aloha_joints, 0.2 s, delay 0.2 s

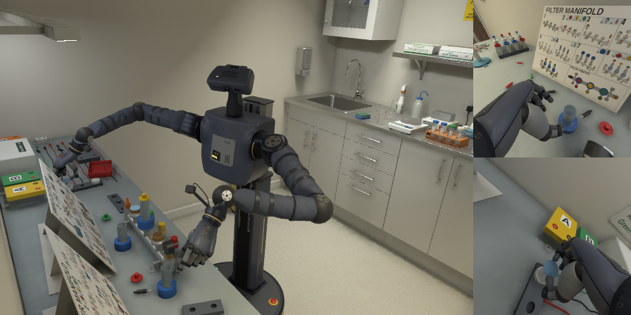R joints 120 87 -129 93 -107 46 -150, 521 -559 52, 2 -1 -100, 96 -27 2, 19, tips 16 22 107, 18 69 108, 6 44 69, -10 41 61, -21 40 55. L joints 61 60 -56 109 43 -69 98, 622 279 114, 35 -42 -84, -77 -64 0, 32, tips 15 -15 124, 15 -79 126, 7 -43 74, -10 -40 66, -21 -39 59. Torso joints 636. Base. Camera 1217 929 793, -73 -57 -38, -63 78 4
[1.060, 1.043, -0.982, 1.907, 0.749, -1.211, 1.710, 0.33, 0.015, -0.015, 0.124, 0.015, -0.079, 0.126, 0.007, -0.043, 0.074, -0.010, -0.040, 0.066, -0.021, -0.039, 0.059, 2.089, 1.512, -2.244, 1.621, -1.862, 0.811, -2.626, 0.20, 0.016, 0.022, 0.107, 0.018, 0.069, 0.108, 0.006, 0.044, 0.069, -0.010, 0.041, 0.061, -0.021, 0.040, 0.055, 0.636, 0.000, 0.000, 0.000]

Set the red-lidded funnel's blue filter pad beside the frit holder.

[1.060, 1.043, -0.982, 1.907, 0.749, -1.211, 1.710, 0.33, 0.015, -0.015, 0.124, 0.015, -0.079, 0.126, 0.007, -0.043, 0.074, -0.010, -0.040, 0.066, -0.021, -0.039, 0.059, 2.054, 1.525, -2.256, 1.626, -1.885, 0.765, -2.611, 0.17, 0.016, 0.023, 0.106, 0.017, 0.067, 0.108, 0.006, 0.044, 0.069, -0.010, 0.041, 0.062, -0.020, 0.040, 0.056, 0.636, 0.000, 0.000, 0.000]
